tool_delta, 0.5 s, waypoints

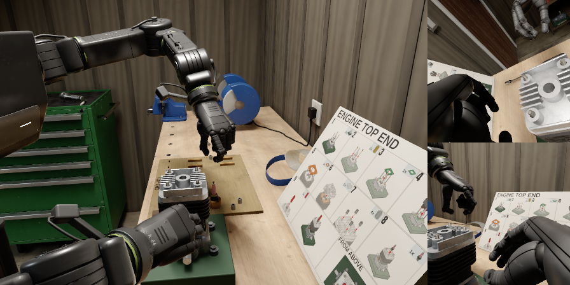R -73 287 400, -4 63 78, 87 -36 34, 11, tips 13 27 105, 18 51 105, 3 51 105, -10 52 102, -23 53 92. L -13 258 586, -1 100 0, -49 -1 87, 17, tips 14 -18 91, 14 -59 92, 5 -37 62, -9 -33 56, -18 -33 50. Base. Camera 462, -1 35 94, 100 4 0

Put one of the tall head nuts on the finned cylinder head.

R500500500i500501500m500500500r500500500l500500500 L431526554501499450497t500498499i500502500m501500500r500499499l500500500 B500500500
